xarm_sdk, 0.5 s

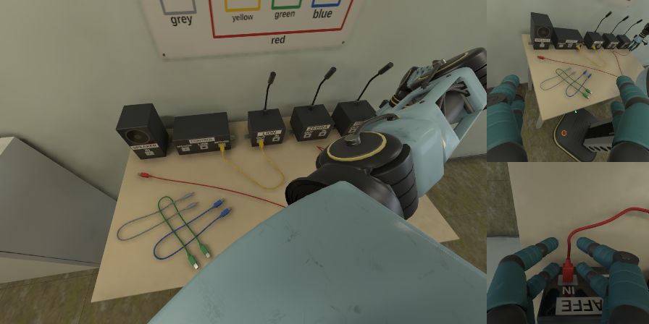R 76 -769 48, -4 7 -100, 57 82 3, 21, tips 19 -19 131, 19 18 131, -19 19 131, -19 -19 131. L 325 294 362, 31 -81 -49, -81 -49 30, 112, tips 19 66 131, 19 -66 131, -19 -66 131, -19 66 131. Base. Head -45 56. Camera 101 -51 579, 39 -39 -83, -71 -71 0
right.set_servo_cartesian([76.1, -768.8, 48.1, 178.0, -4.0, 145.2])
right.set_gripper_position(158)
right.move_thumb(18.5, -18.8, 131.2)
right.move_index(18.6, 18.2, 130.8)
right.move_middle(-18.6, 19.0, 130.9)
right.move_ring(-18.6, -19.0, 130.8)
left.set_servo_cartesian([324.6, 294.5, 361.9, 148.3, -54.5, -32.0])
left.set_gripper_position(850)
left.move_thumb(18.6, 66.1, 131.0)
left.move_index(18.6, -66.2, 131.0)
left.move_middle(-18.6, -66.2, 131.0)
left.move_ring(-18.6, 66.2, 131.0)
base.move(0.0, 0.0, 0.0)
head.move(-45.1, 56.0)

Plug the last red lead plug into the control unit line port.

right.set_servo_cartesian([87.7, -730.5, 79.3, 178.2, -3.7, 147.7])
right.set_gripper_position(180)
right.move_thumb(18.5, -19.9, 130.8)
right.move_index(18.6, 20.0, 130.8)
right.move_middle(-18.6, 20.3, 130.6)
right.move_ring(-18.6, -20.6, 130.8)
left.set_servo_cartesian([324.4, 294.3, 362.0, 148.3, -54.6, -32.0])
